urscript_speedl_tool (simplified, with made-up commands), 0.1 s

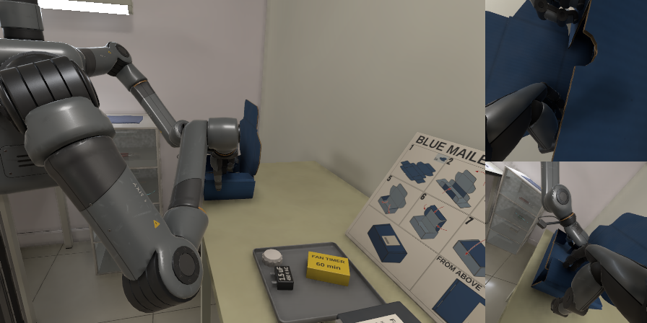R -53 331 815, -1 98 20, 0 -20 98, 67, tips 17 7 123, 27 87 125, 6 93 124, -13 40 67. L -23 369 1033, 43 77 48, -90 29 33, 0, tips 10 -36 107, 24 -47 107, 6 -45 64, -14 -43 57. Base. Camera 407, 1 32 95, 100 -4 0

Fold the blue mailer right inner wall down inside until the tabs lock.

right: speedl(in_tool([0.060, -0.009, 0.012, -0.36, -0.03, 0.03]), a=5)
right: rq_move(82)
right: set_thumb([0.000, 0.000, 0.000])
right: set_index([0.000, 0.000, 0.000])
right: set_middle([0.000, -0.012, 0.000])
right: set_ring([0.000, 0.000, 0.000])
left: speedl(in_tool([0.000, 0.000, 0.000, 0.00, 0.00, 0.00]), a=5)
left: rq_move(255)
left: set_thumb([0.000, 0.000, 0.000])
left: set_index([0.000, -0.003, 0.009])
left: set_middle([0.000, 0.000, 0.000])
left: set_ring([0.000, 0.000, 0.000])
set_base([0.000, 0.000, 0.00])
